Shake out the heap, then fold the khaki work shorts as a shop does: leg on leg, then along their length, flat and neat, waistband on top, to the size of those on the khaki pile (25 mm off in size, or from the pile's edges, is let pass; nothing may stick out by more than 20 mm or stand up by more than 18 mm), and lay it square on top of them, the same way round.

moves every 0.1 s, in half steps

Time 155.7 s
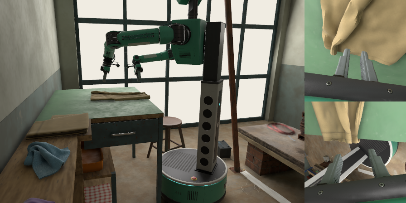C514 R471574751517578440479562576050e551521812 L402574706477597502525507404020e440492620

R492474536518500505500 L580492467509500491500
R494480530514500505500 L578502475509500493500
R494482526512500505500e492476505 L581510481509502493500
R496484524512500503500e492474505 L585514484511500493500
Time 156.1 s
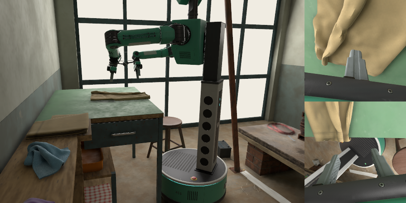C514 R470570758514585449477552582060e551515814 L419574700483598508526513404000e441492608

R495484522512500503500 L587516484511500493500
R497486520512500503500 L587516486508500495500
R497486518512500505500 L585518490508502495500
R497488518512500505500 L579518491510502495500
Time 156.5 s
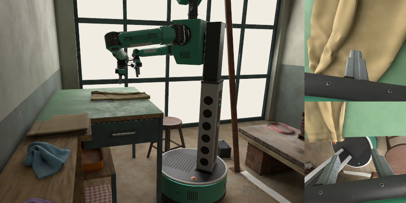C514 R468567762512590457476544586060e551511816 L437578697487598515526518405000e443495601

R497490516510500503500 L569516494511500493500
R497492512510500503500 L556514496511500493500
R499494508512500503500 L540510497508500495500
R500496506512500503500 L528506498508502495500
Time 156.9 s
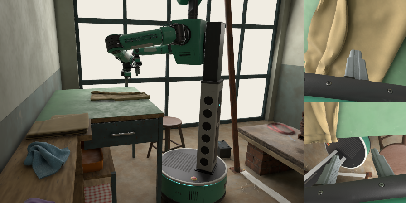C514 R467566765510593464475537589060e550508816 L449582696491597522527524407000e444499596

L516500499e502502496
R502498502 Le500498502
hold
hold
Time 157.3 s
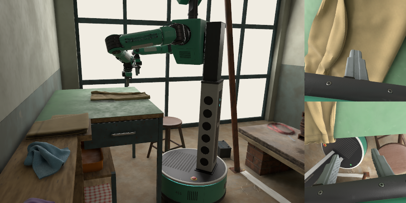C514 R467566766509594467475534590060e550507816 L451582696493597525526526407000e445499595

hold
hold
L502500500
hold
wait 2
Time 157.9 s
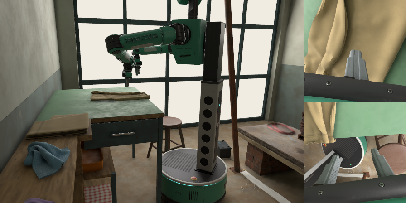C514 R467566766509594467475534590060e550507816 L451582697493597525526526407000e445499595

L496512502508500503500
L490530503514500505500
L484548507516498505500
L479560511516498505500
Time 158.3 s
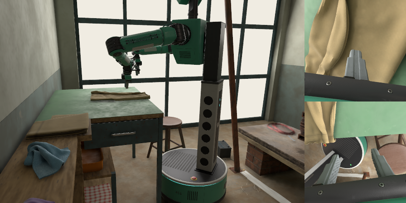C514 R467566766509594467475534590060e550507816 L448588698491594532526533409000e446504593

L477560515516500505500
L481550519516500505500e505532508
L486536523510500503500
L492524524
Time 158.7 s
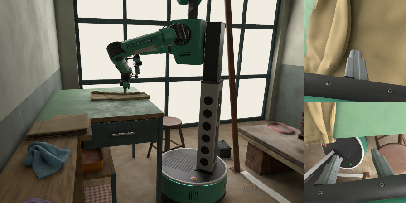C514 R467566766509594467475534590060e550508816 L444599701488591541525542413000e447510595

L494514528
L496510530
L494504530
L494500530
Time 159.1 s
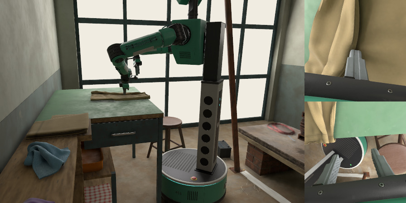C514 R467566766509594467475534590060e550508816 L442602708488591541525543413000e446513601

R502498498 L492498530
L494498532
L492498532
L494496534
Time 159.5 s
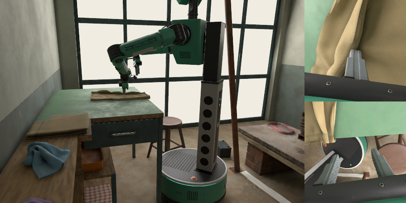C514 R467566766509594467475534590060e550508816 L440602714488591541525542413000e445514607

L492496532
L494498532
L492498530
L494498530
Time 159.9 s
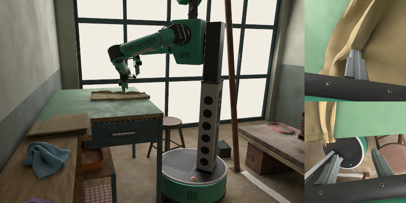C514 R467566766509594467475534590060e550508816 L438602721488591541525543413000e445514614

L494498528494500498500
L494500528486500497500
L494500530482500497500
L494500530482500495500
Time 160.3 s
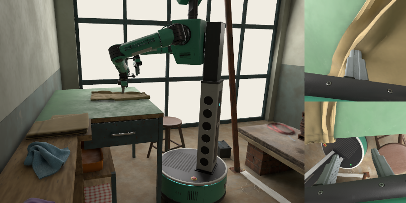C514 R467566766509594467475534590060e550508816 L437602727490594533526535410000e444514624

L494498526482500495500
L495498522484500495500
L497500516484500495500e504494554
L499500508484500497500e505494548
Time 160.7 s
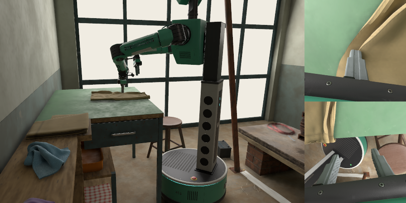C514 R467566766509594467475534590060e550507816 L435603732494597523527524407000e445512635

L500498504490500499500e502492530
L502498500496500500500e501498514
Le502504504
hold
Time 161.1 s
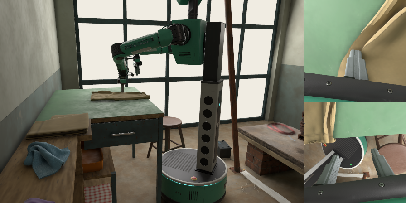C514 R467566766509594467475534590060e550508816 L435603733495598517527518405000e445511639

hold
L500498498
L500494498
L502482498
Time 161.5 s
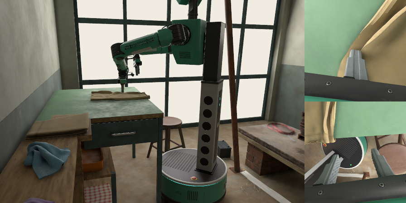C514 R467566766509594467475534590060e550508816 L435602733495598517527518405000e445511639

L502466496
L502450494
L505442492
L511446487498494498500
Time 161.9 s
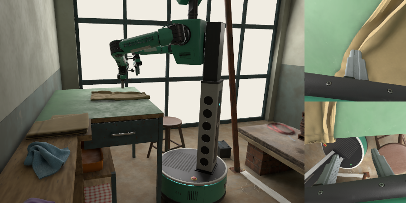C514 R467566766509594467475534590060e550508816 L436592732495598517527518405000e443506636

L520454473494490498500
L531456456494488498500
L540456442494486496500
L547456429494486496500
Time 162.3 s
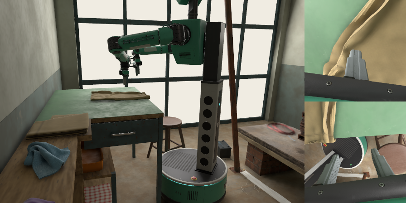C514 R467566766509594467475534590060e550508816 L442583722496599512537513408000e441500628

L553458419492488495500
L558458412492488497500
L562460412492486497500e500474438
L560464414494486496500e502472436
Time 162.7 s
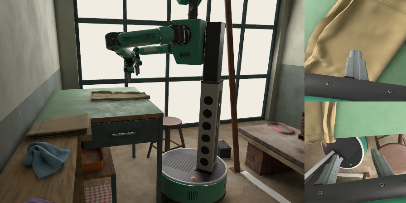C514 R467566766509594467475534590060e550508816 L454574705496600507546508412000e440495614

L556468417494486496500
L551474425492486495500
L544478437492488495500
L533486454492488495500
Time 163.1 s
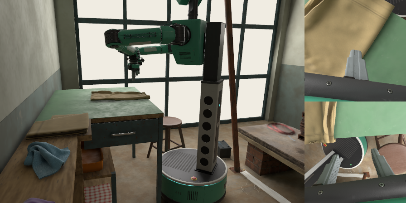C514 R467566766509594467475534590060e550508816 L464569690499600503554503416000e442491602

L522490469492488495500
L511494485494492498500
hold
hold
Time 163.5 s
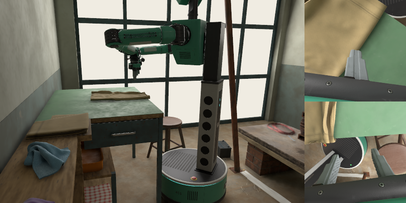C514 R467566766509594467475534590060e550508816 L466568687500600500558500419000e442491600

hold
B500500507
B500500519
B500500532
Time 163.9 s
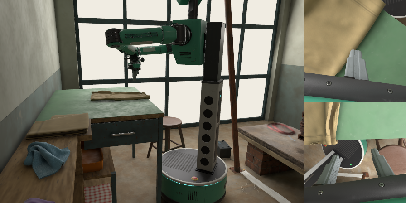C514 R464566762510594467471534589060e547508815 L465568683500600500561500421000e444491597

B500500544
B500500555
B500500564
B500500571
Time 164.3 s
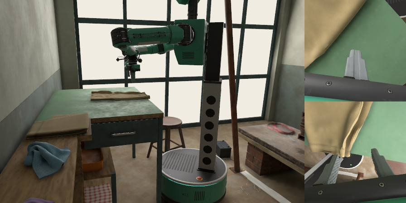C514 R450566740516594469457534583060e525508808 L465568663500600500574500432000e457491576

B500500576
B500500577
B500500576
B500500573
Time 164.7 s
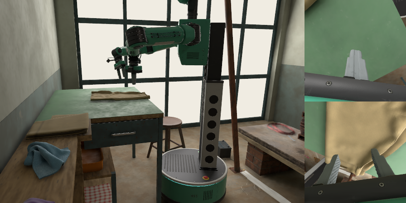C514 R438566707522594474439534572060e495508791 L469568636500600500587500451000e481491550

B500500568
B500500559
B500500549
B500500538
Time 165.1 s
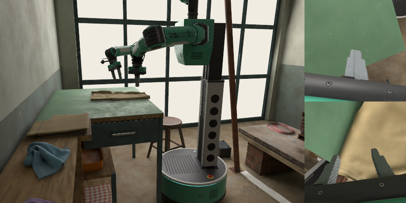C514 R433566683526594478428534561060e475508773 L476568617500600500594500465000e503491533

B500500525
B500500511
hold
hold
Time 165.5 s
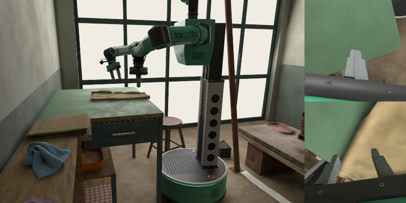C514 R433566678527594479426534558060e470508768 L478568614500600500595500468000e510491530

R495500508504488504495
R487504515508476507500
R474508524509470509500
R464514534511470509500
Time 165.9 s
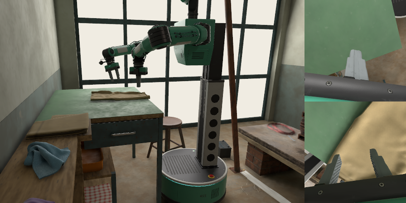C514 R429567682525596488416528547055e469507766 L478568614500600500595500468000e510491530

R453520543511470511500
R445522550511470511500
R436526554509472511500
R432528558509472509500
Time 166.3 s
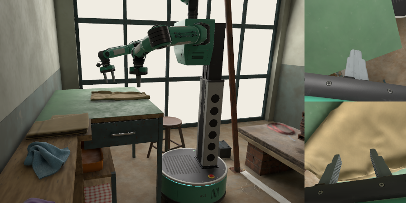C514 R416573692520598500406519529055e467506762 L478568614500600500595500468000e509491530

R428532561511470509500e490494471
R426532563511470511500
R426532561511470511500
R428534559511472511500
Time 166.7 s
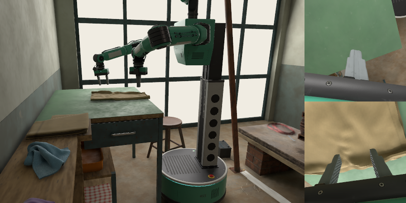C514 R400580705512599511401511509055e466505757 L478568614500600500595500468000e510490530

R432534556511470511500
R436536552511470511500
R445534544509470511500
R455534537509470511500
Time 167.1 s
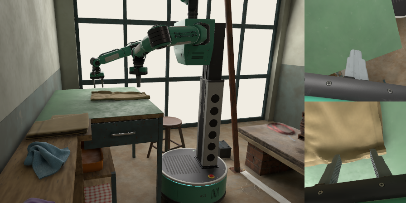C514 R387588716503598520401505488055e464508750 L478568614500600500595500468000e510490530

R468532526511470511500
R479530517509474511500
R491530507505484508500
R500532504
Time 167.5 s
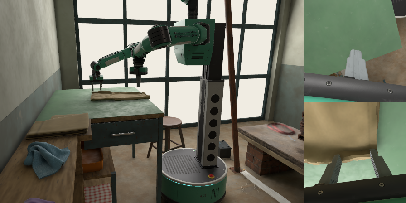C514 R383596719493597525404500474055e465511748 L478568614500600500595500468000e510490530

R502530500
R502522500500500500500
R502514506
R499506514
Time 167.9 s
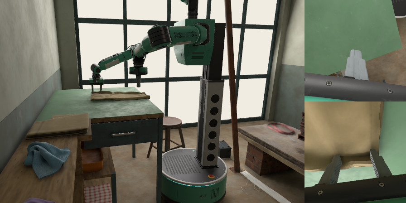C514 R383600719493597525404500473055e465514745 L478568614500600500595500468000e510490530

R496502524
R496502528e498500494
R496504528
R494506526
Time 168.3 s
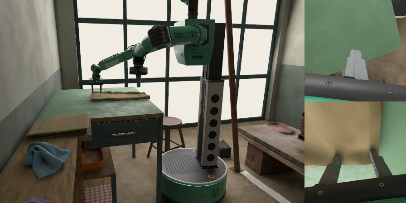C514 R381602725493597525404500474055e465514746 L478568614500600500595500468000e510491530

R499508520
R501506514
R501502508
R502496504
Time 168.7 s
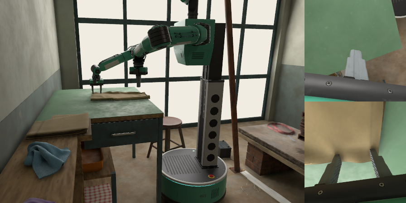C514 R381603727493597525404500474055e466515746 L478568614500600500595500468000e510491530

R502480502
R502462502
R504452500
R508456501
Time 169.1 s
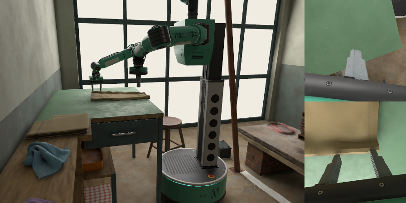C514 R381596727493597525404500473055e465512750 L478568614500600500595500468000e510491530

R522472497500504500500
R542488495500510500500
R569498489500512500500e511488549
R591500486500512500500
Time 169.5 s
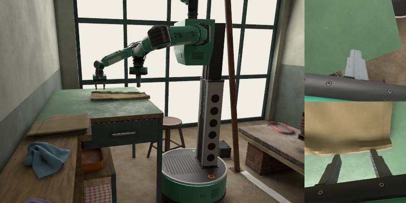C514 R391593726494596526402500480055e467509759 L478568614500600500595500468000e510491530

R601500485498512498500
R599500484498512498500
R579500489500512498500
R557502492500512498500
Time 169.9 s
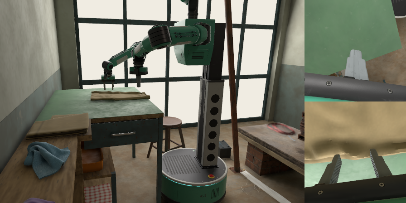C514 R409593723497597526401500488055e472508771 L478568614500600500595500468000e510491530

R530512494
R512522499
R502528500
R500526500
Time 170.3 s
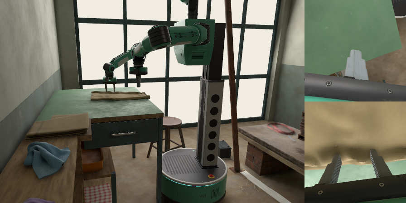C514 R411598723498597526400501490055e473510772 L478568614500600500595500468000e510491530

R501518508
R501508516e500500500
R500504524
R498502526
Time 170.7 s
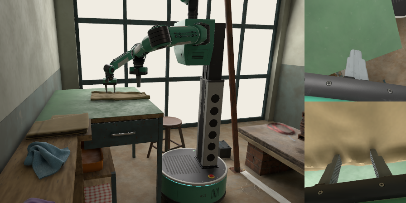C514 R411601726498597526400501490055e473511772 L478568614500600500595500468000e510491530

R500506528
R498508526
R501508520
R499506514
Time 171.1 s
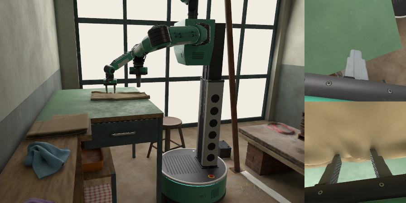C514 R410603731498597526400501490055e475511775 L478568614500600500595500468000e510491530

R501504508
R502498504
R502482502
R502464502
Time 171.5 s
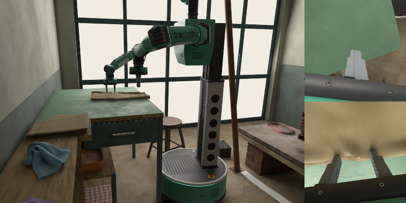C514 R410601732498597526400500490055e475511775 L478568614500600500595500468000e510491530

R502452500
R502454500
R502472500
R502488498
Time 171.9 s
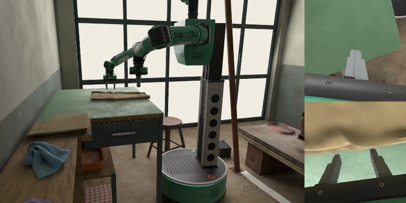C514 R410594732498597526400500490055e475507778 L478568614500600500595500468000e510491530

hold
hold
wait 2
R502498498
R502498496
